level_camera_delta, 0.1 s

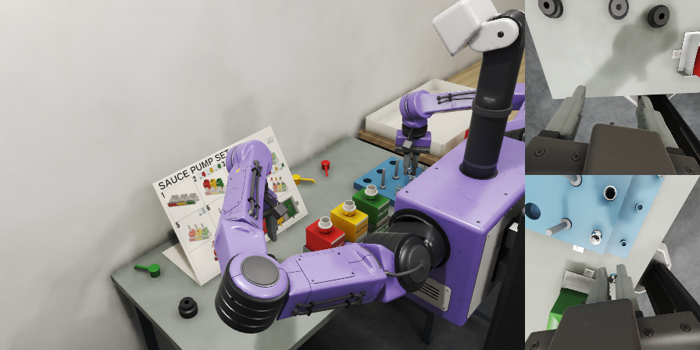R 387 790 1205, 1 100 1, 96 -1 -27, 12. L -60 705 821, 0 100 0, 87 0 48, 68. Base. Camera 925, -4 54 84, 100 7 0

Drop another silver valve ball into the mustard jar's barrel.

R451472464499470501496 L500500500500500500500 B500500500
